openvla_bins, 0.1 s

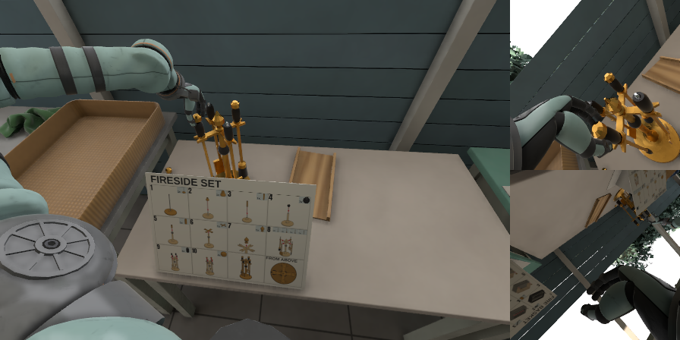R 614 206 297, 73 -51 45, -68 -48 55, 16, tips 13 25 105, 20 54 105, 6 53 105. L -153 -137 632, 4 68 73, -22 72 -66, 34, tips 13 -16 105, 21 -62 106, 5 -63 106. Base. Head 32 44. Camera 701, -4 -68 -73

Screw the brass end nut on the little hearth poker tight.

128 128 128 128 128 128 50 128 128 128 128 128 128 128 128 128 128 127 128 127 101 98 96 128 126 128 127 131 128 128 130 128 128 128 128 128 128
